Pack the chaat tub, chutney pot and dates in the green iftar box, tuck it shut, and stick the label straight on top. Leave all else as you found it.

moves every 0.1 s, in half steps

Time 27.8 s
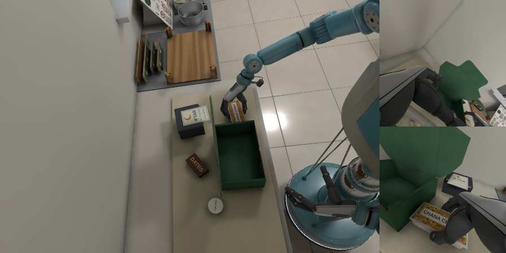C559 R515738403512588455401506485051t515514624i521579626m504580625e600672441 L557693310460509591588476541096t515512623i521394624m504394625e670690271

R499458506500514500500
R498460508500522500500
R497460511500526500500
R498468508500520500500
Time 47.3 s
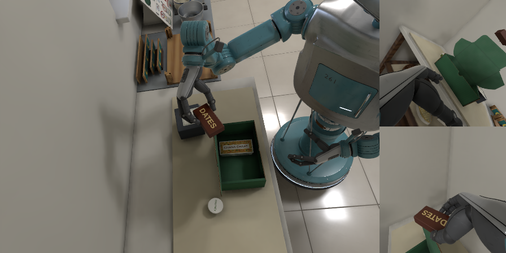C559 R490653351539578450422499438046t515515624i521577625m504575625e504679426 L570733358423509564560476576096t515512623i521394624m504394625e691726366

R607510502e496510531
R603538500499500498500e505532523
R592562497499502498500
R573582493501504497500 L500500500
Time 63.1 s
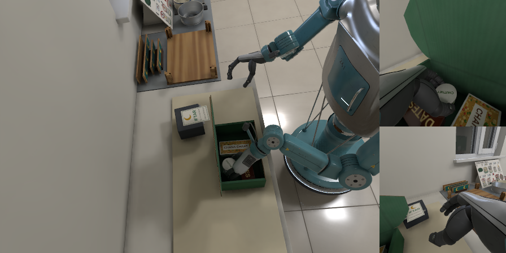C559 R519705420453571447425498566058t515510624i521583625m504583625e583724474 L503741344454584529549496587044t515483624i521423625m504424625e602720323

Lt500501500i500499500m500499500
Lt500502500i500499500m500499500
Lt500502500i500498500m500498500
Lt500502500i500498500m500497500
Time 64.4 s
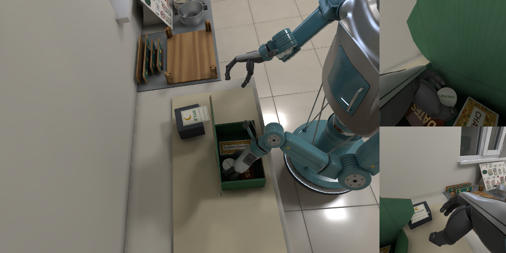C559 R516700416456572446421497561055t515512624i521581625m504582625e579722471 L504735344454584529549496587061t515491624i521415625m504415625e601719323

R460430447505478504500t501508500i500496500m500498500e421442478 L510432501501500506500t500497500i500503500m500503500
R458420444505474504500t500503500m500497500e414426490 L524428493503500512500t500497500i500502500m500501500
R459418445505474504500t500503500i500497500m500498500e419420491 L537430480506500517500t500492500i500504500m500502500
R465414447505474504500i500498500m500498500e427414489 L538436455509502518500t500501500i500501500m500501500
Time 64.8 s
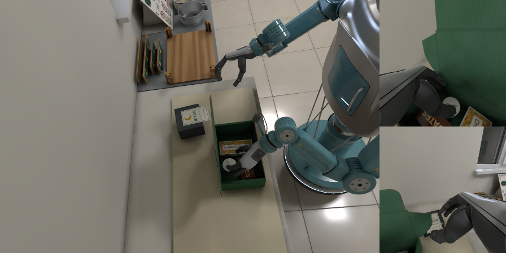C559 R508684404464573442411493546047t515517624i521578625m504579625e563708467 L509720342446578532549498587053t515486625i521419625m504417625e603719319

R467412447507472503500t500503500i500495500m500495500e433408490 L529442433509504518500t500497500i500503500m500502500
R468410444507470500500t500503500i500496500e437398489 L516446415509506518500t500499500m500502500
R469414442511470498500t500504500i500495500m500495500e447390486 L506452407508506516500t500499500i500501500m500501500
R469426430511470495500t500501500i500499500m500499500e455382481 L498456405509506515500t500495500i500504500m500502500
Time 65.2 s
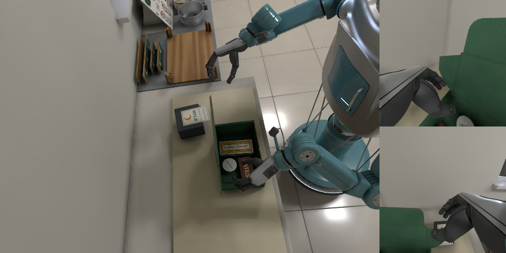C559 R502666392477577441404491526038t515520624i521573626m504574625e549687465 L512709324439569539553499585051t515486625i521420625m504419625e612717307

R467438419512470493500t500505499i500496499m500499499e465378474 L492460404509508515500t500496500m500505500
R465456409513472490500t500503500i500498500m500496500e478384460 L479464405509510515500
R464472403513474490500t500503500i500497500m500499500e493404436 L467466408509512515500t500498500i500502500m500501500
R466486403513476490500t500500501i500499500e506428419 L447470422512512516500t500493499i500505499m500502499
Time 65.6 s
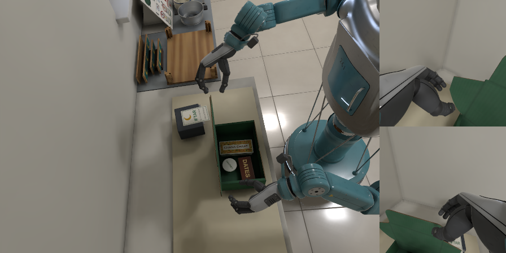C559 R495658373494584446400497506033t515523624i521570625m504572625e545663456 L506701306435559548560499580043t515482625i521424625m504423625e616711297

R472500412512480493500t500501500m500500501e513440419 L436478438512512516500t500500499i500501500m500501500
R480514442507486496500t500505499i500497500m500497500e510462447 L438488461508510514500t500497500i500503500m500503500
R489520471503494498500t500501500i500501500m501500500e506486480 L452494480505506509500t500502500i500499500
R495518491t500505499i500498499m500499499e501500497 L472498496503502505500i500499500
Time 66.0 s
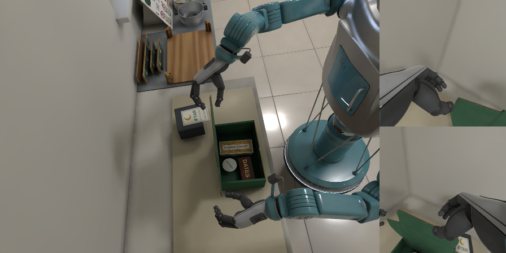C559 R492660363502587450400500497030t516525624i521569625m505571625e547655444 L495698298434550556565500576038t515479624i521427625m504425625e609706295

Rt500498500i500501500m500499500 Lt500502500
L498502501500500500500
hold
Rm500499500
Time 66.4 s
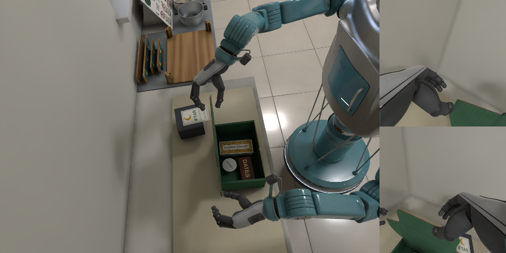C559 R492660363501587450400500498030t515524624i521569625m504570625e547655444 L494698298434550556565500576040t515481624i521426625m504426625e608706296

R500510500t500501500i500499500
R503526501t500506499i500496499m500498499
R503538501t500503500i500497500m500497500
R501538502t500503500m500499500 L500500500
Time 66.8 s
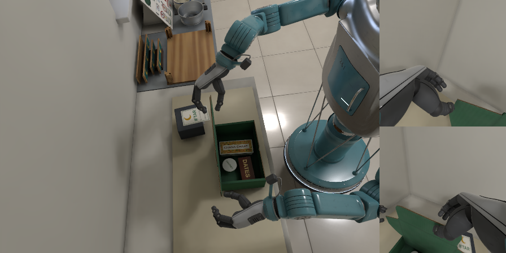C559 R492666363501587450400500498024t516528624i521567625m504568625e546658446 L494698298434550556565500576040t515481624i521426625m504426625e608706296

R500534500t500499501i500501501m500499501
R500532500
R500526500t500505499i500496499m500497499
Rt500502500i500497500m500497500
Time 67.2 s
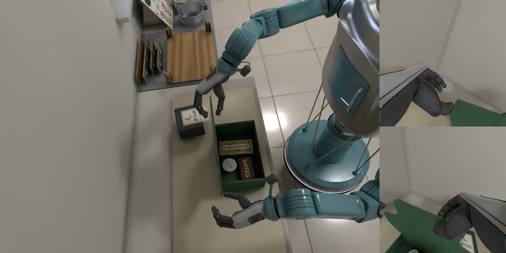C559 R492672363501587450400500498021t516529624i521565625m504566625e546663447 L494698298434550556565500576040t515481624i521426625m504426625e608706296

Rt500504499i500497499m500498499
Rt500508498i500495499m500497499
Rt500502500i500496500m500496500
Rt500501501i500498501
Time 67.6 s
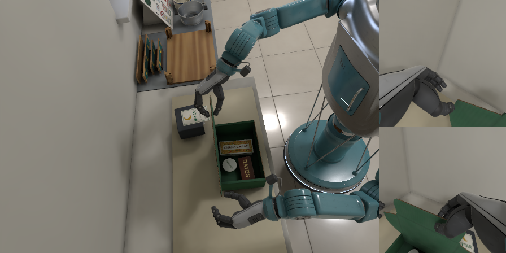C559 R492672363501587450400500498013t516534623i521561625m504562625e546663447 L494698298434550556565500576040t515481624i521426625m504426625e608706296

Rt499499502i500498501m500497501
Rt500502501i500496500m500496500
Rt500504500i500495500m500495500
Rt500506500i500495500m500495500
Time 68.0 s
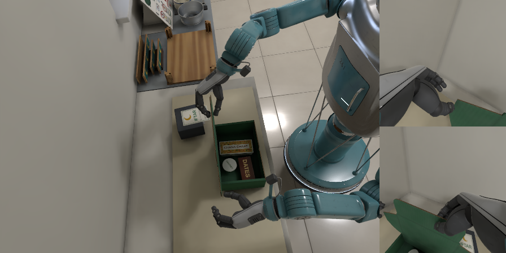C559 R492672363501587450400500498006t515536624i521557625m504557625e546663447 L494698298434550556565500576040t515481624i521426625m504426625e608706296

Rt500505500i500495500m500495500
Rt500505500i500494500m500495500
Rm500495500
Rt500506498i500496498m500499499
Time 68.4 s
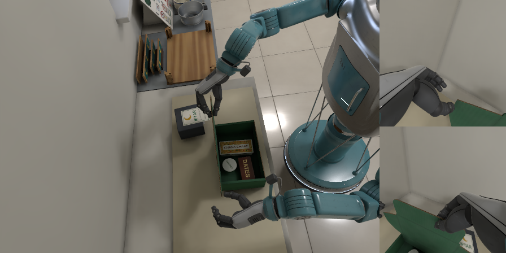C559 R492671363501587450400500498000t515538625i521553626m504553626e546663447 L494698298434550556565500576040t515481624i521426625m504426625e608706296

Rt501513495i499494496m500498498
Rt502517493i499491495m500497497
hold
Ri499489496m500494497
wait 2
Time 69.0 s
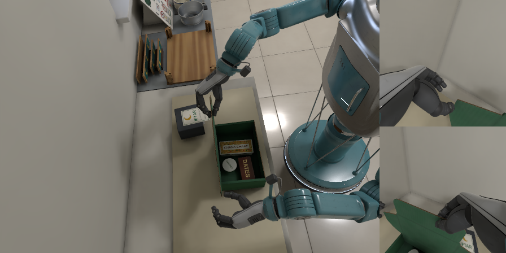C559 R492672363501587450400500498000t515540624i521553625m504554625e546663447 L494698298434550556565500576040t515481624i521426625m504426625e608706296

R510500501499500514500
R520502502501500528500
R529504501499500536500
R529506501499500536500
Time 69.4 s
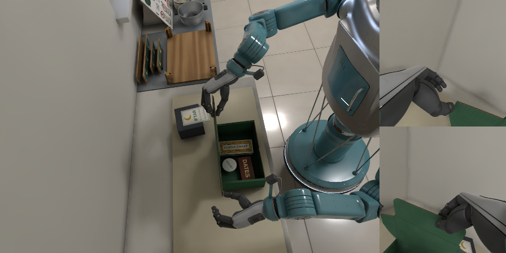C559 R496672363484585450402480498000t516540624i521553626m504553625e546667451 L494698298434550556565500576040t515481624i521426625m504426625e608706296

R531508500500498538500
R531510500500498538500
R529514501500500538500e503526524
R526516500500500538500
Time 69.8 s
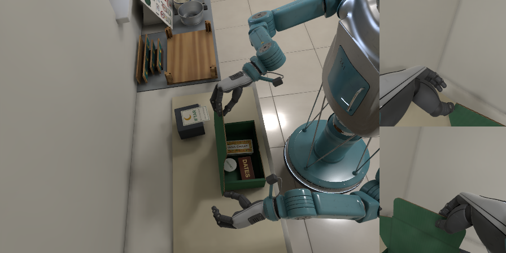C559 R501673363462577449411454498000t516541624i521554626m504553625e546674457 L494698298434550556565500576040t515481624i521426625m504426625e608706296

R526520500500500538500
R525522499500500538500t500513495i499487494m501496498
R523526500500500538500
R521528499501500537500e507530512
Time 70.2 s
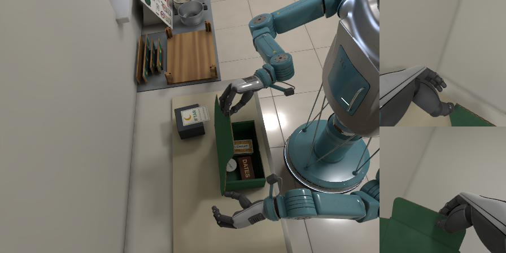C559 R506675364442562448427431499000t517542623i522556626m505554625e547680460 L495698298434550556565500576041t515482624i521426625m504426625e608705296

R518530498501500537500e508528509
R515534498501500537500t498511496i498486495e511532507 Lt501499501
R515538498501500537500e513534506
R513540499501500537500e512532504
